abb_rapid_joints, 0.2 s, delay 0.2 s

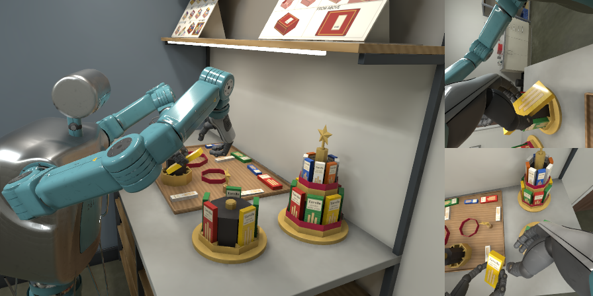R joints 129 23 -76 69 116 -98 81, 532 -46 279, -52 56 -65, 75 -6 -66, 35, tips 15 22 124, 21 72 126, 4 72 125. L joints 137 41 -89 124 100 -46 -19, 458 15 207, 56 -14 -82, 17 98 -5, 41, tips 16 -18 124, 21 -74 125, 4 -74 125. Torso joints 160. Base. Camera 527 -943 568, 5 95 -32, 100 -4 3
T_ROB_R: MoveAbsJ [129.1,23.0,-75.6,68.8,116.4,-98.2,80.9], vmax, fine, tool0;
T_ROB_R: g_MoveTo 34.6;
T_ROB_R: Set_thumb [14.8,22.1,124.2];
T_ROB_R: Set_index [21.3,71.7,125.8];
T_ROB_R: Set_middle [3.6,71.6,125.4];
T_ROB_L: MoveAbsJ [136.9,41.0,-89.3,123.9,99.5,-46.4,-18.6], vmax, fine, tool0;
T_ROB_L: g_MoveTo 40.5;
T_ROB_L: Set_thumb [15.9,-18.2,124.5];
T_ROB_L: Set_index [21.0,-73.6,125.0];
T_ROB_L: Set_middle [4.1,-74.0,124.9];
Set_torso [160.4];
Set_base [0.0,0.0,0.0];

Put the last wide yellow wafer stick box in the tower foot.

T_ROB_R: MoveAbsJ [129.2,18.7,-76.3,67.0,120.2,-101.4,91.9], vmax, fine, tool0;
T_ROB_R: g_MoveTo 34.5;
T_ROB_R: Set_thumb [14.7,22.2,124.2];
T_ROB_R: Set_index [21.3,72.4,125.8];
T_ROB_R: Set_middle [3.7,71.7,125.3];
T_ROB_L: MoveAbsJ [138.7,38.3,-86.7,123.4,100.0,-47.5,-22.3], vmax, fine, tool0;
T_ROB_L: g_MoveTo 25.9;
T_ROB_L: Set_thumb [16.5,-28.1,123.2];
T_ROB_L: Set_index [20.8,-67.5,124.0];
T_ROB_L: Set_middle [4.1,-70.2,124.0];
Set_base [-0.1,0.0,0.0];
